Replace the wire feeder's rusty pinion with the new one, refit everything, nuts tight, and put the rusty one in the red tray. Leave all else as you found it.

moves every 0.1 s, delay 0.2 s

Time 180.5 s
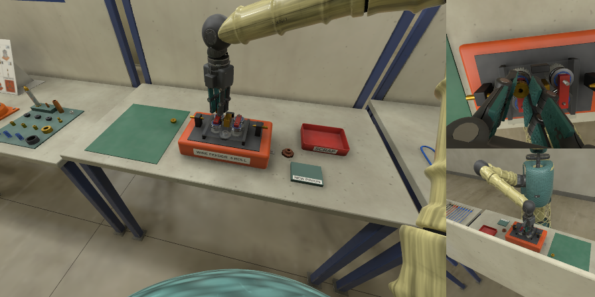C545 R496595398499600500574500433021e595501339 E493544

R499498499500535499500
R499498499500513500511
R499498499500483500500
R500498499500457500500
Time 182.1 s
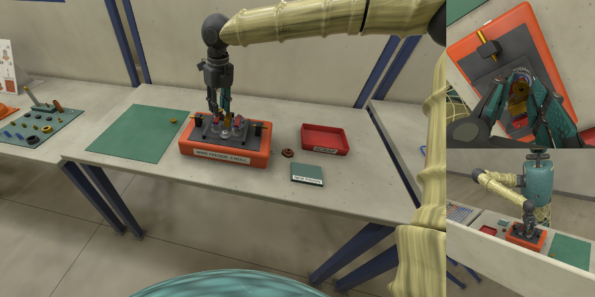C545 R496594398500600500578500563032e603517346 E493544

R499500500500447500500
R500500500499447500500
R500500500499447500500
R500500500500447499500
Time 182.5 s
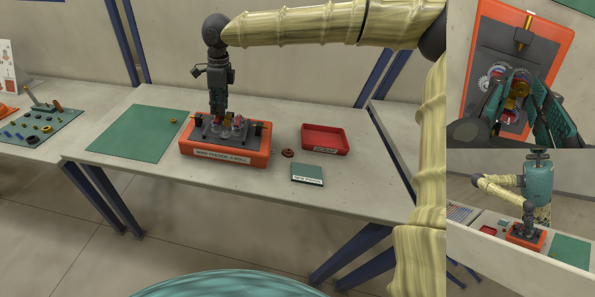C545 R496595398500600500510500600032e606524348 E493544

R499500499500447500500e503516506
R499500499500447500500
R500501500500448500500
R500500500500447500500
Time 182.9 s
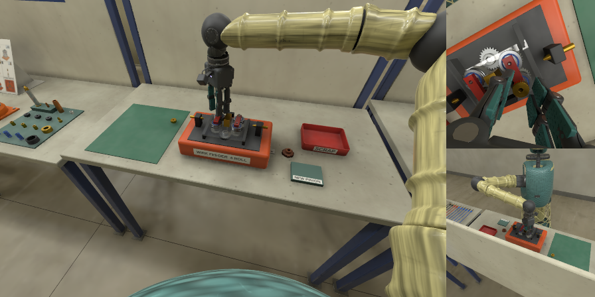C545 R497595398500600500435500576032e607531351 E493544

R499499500500447500500
R500500500500447500500e501514504
R500500500500447500500
R500501500500447499500
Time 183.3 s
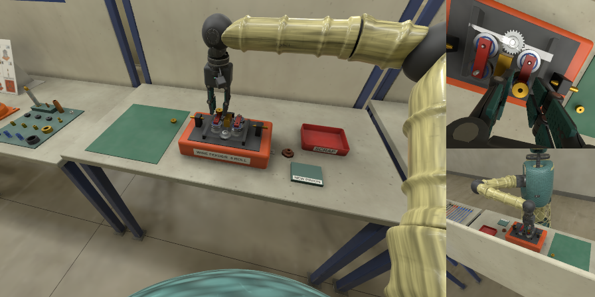C545 R496595398500600500400500508032e608536352 E493544

R499500500500450499483
R499500499500466500500
R500500499500484500500
hold
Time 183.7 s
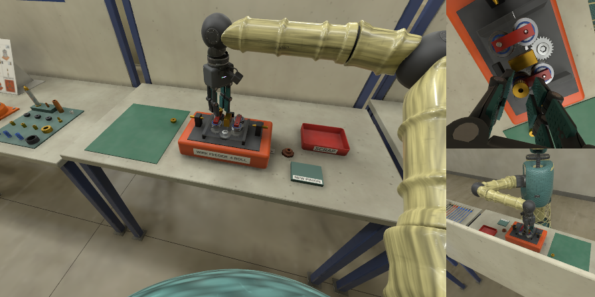C545 R496595398500600500424500435027e608540354 E493544

hold
R499500499500522500500e500499500
R499500499500544500490
R499500499500553500500
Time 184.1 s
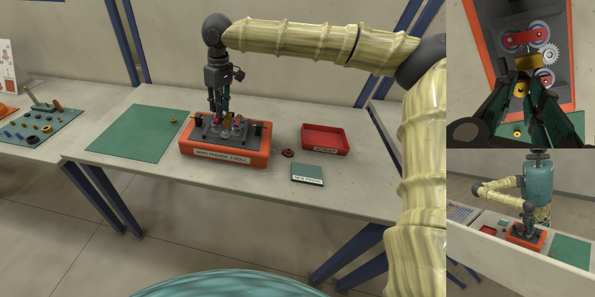C545 R497595398500600500434500425021e609541354 E493544

R500500499500554500500
R500500499500554500500
R500500499500554500500
R499500499500554500500e498490497
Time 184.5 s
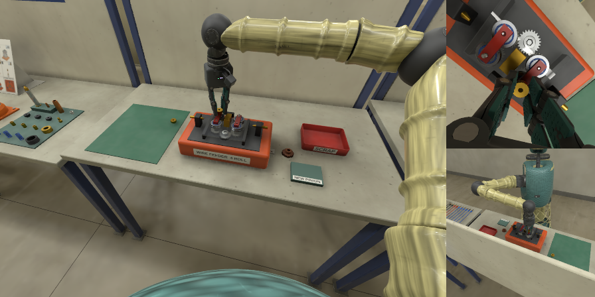C545 R496595398500600500401500486021e608537353 E493544

R499500499500553500500
R499500499500553500500
R499500499501553500500
R499499499501553500500
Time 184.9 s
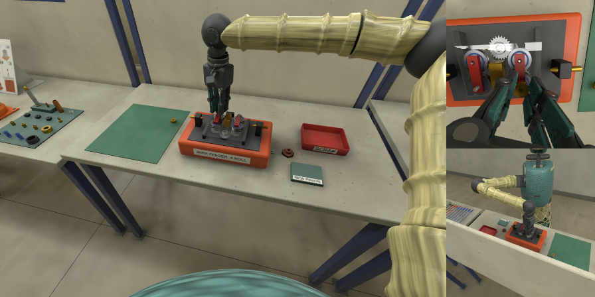C545 R496595398500600500421500562021e607532351 E493544

R500499499500553500500
R499499499500553500500e497487495
R499499499500553500500
R499499499500553500500
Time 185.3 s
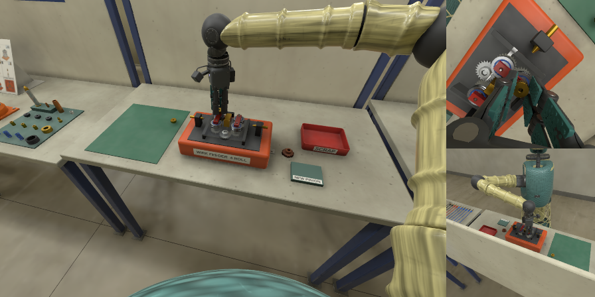C545 R496595398500600500489500599021e606526349 E493544

R499499499501553500500
R499499499500553500500
R499499499500553500500
R499499499500553499500
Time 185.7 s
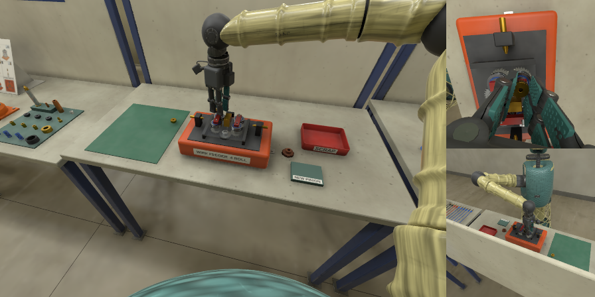C545 R496595398500600500571500571021e603517346 E493544

R499499499500553499500e492483493
R499499499500553500500
R499499499500554500500
R499499499500555499500
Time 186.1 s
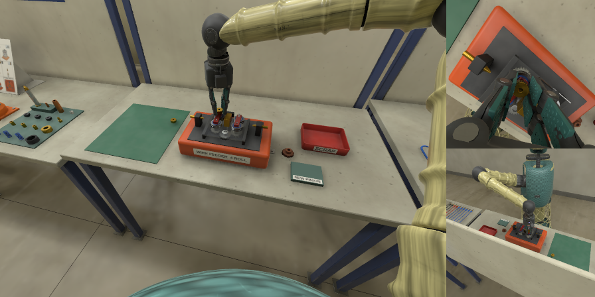C545 R497595398500600500600500509021e601511343 E493544

R499499499500556499500
R499499499500556500500
R499499499500556500500
R499499499500552499500
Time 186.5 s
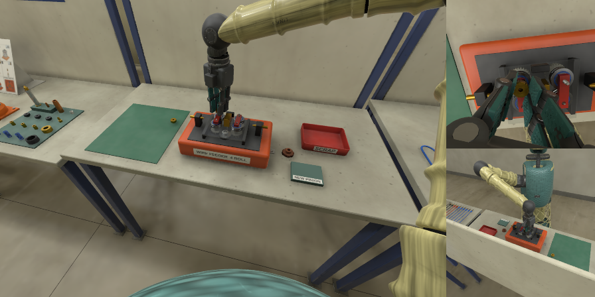C545 R496595398500600500574500433021e596502339 E493544

R499499499500535499500
R499498499500513499511
R500499499500483500500
R500499499500457500500
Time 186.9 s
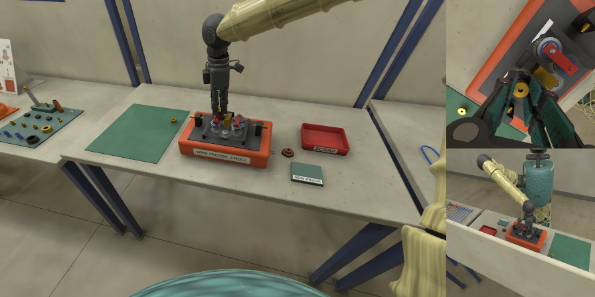C545 R497595398500600500513500401021e589493334 E493544

R500500500500446500500
R500500501500444500500
R499500500500444500500
R499500499500444500500
